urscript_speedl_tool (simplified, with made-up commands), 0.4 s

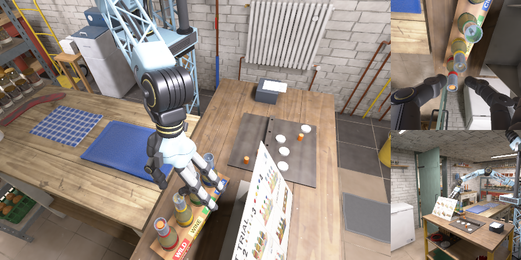R -104 522 275, -10 96 -27, 94 0 -35, 34, tips 0 -30 176, 30 124 157, 0 27 179, -30 121 160. Base. Camera 776, -6 74 67, 100 8 0

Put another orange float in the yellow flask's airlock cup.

speedl(in_tool([0.220, 0.016, -0.074, 0.10, 0.06, 0.38]), a=5)
rq_move(198)
set_thumb([0.000, 0.000, 0.000])
set_index([0.000, 0.000, 0.000])
set_middle([0.000, 0.000, 0.000])
set_ring([0.000, 0.000, 0.000])
set_base([0.000, 0.000, 0.000])
